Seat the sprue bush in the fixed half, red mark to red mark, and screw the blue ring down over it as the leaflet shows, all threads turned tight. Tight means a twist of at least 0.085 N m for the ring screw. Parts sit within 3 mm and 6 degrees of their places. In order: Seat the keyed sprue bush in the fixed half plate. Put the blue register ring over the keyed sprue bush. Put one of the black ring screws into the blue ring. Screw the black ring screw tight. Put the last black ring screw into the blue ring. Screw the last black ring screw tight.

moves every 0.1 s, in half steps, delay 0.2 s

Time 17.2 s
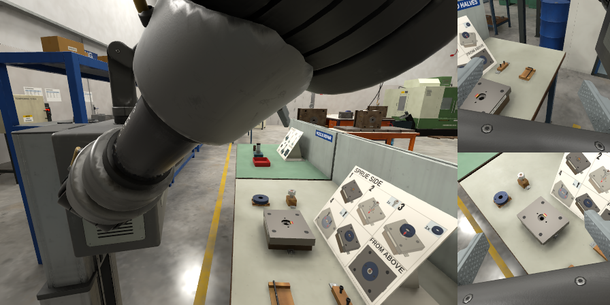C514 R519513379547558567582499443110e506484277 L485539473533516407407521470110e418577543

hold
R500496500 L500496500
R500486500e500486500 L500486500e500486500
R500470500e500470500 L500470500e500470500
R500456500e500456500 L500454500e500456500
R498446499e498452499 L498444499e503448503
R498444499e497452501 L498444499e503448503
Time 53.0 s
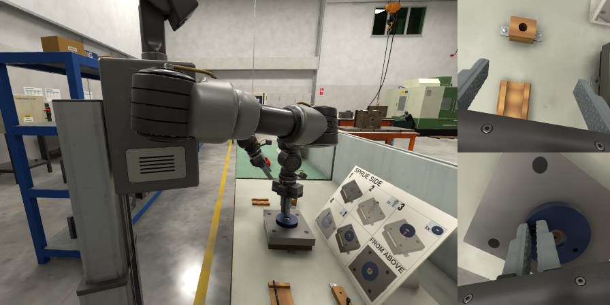C514 R555609438500600500549500413009e554517383 L552589497557582492487500401098e479501547

R498500499500632500500e500500500
R497500501500634500500e499496502
R499500502500634500500e498502504
R499500502500634500500e498504504
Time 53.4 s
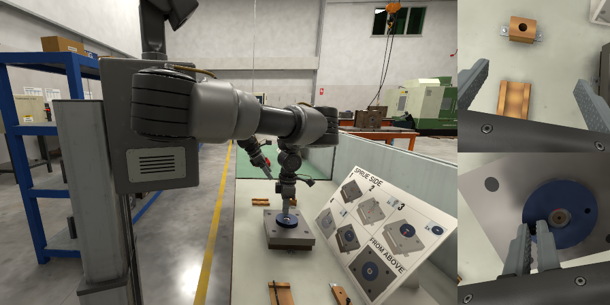C514 R555609438500600500462500407009e554516382 L552589497557582492487500401098e479501547

R499500502500632500500e499502497
R499500502500634500500e499500502
R499500502502634501500e502498501
R499500502502636501500e502498501
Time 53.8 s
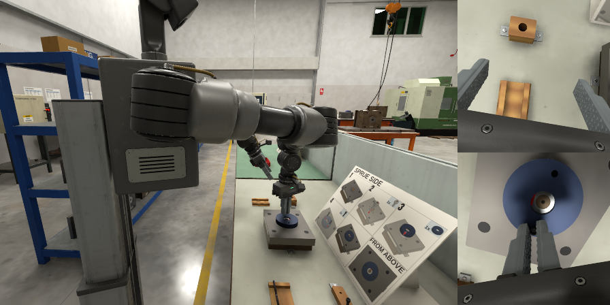C514 R555609438500600500404500471009e554517383 L552589497557582492487500401098e479501547

R499500502502634501500e502502496
R499500502500634500500e499502497
R499500502500628500510e499506497
R501500503500590500507
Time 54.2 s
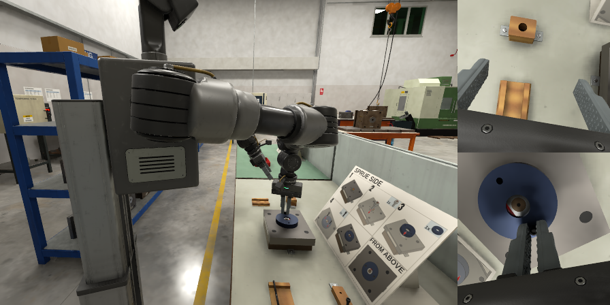C514 R555609438500600500418500558009e554517382 L552589497557582492487500401098e478501547

R501500503502548501500
hold
R501500498500504500500
hold
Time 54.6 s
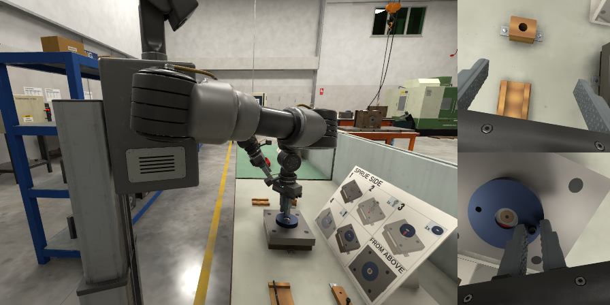C514 R555609439500600500450500586016e554518382 L552589497557582492487499401098e478501547

hold
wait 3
R500500500500450500500
R500500500500400500500
R500500500500370500500e499464506
